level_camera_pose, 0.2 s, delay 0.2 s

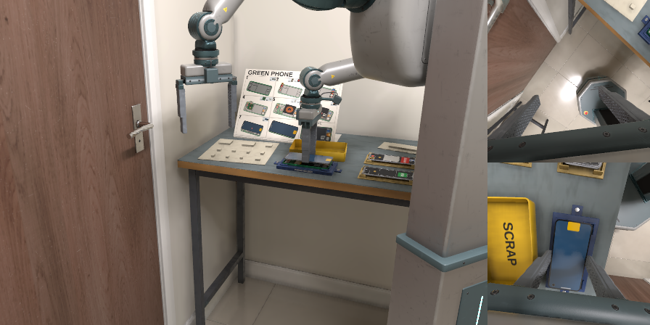R 219 490 1435, 0 100 0, -38 0 -93, 75. L -98 316 1180, 0 100 0, 91 0 42, 128. Base. Camera 534, 0 34 94, 100 0 0
R555622609500600500462500407075 L475579545500600500591500542128 B500500500

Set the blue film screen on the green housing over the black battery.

R554624608500600500462500407072 L476579545
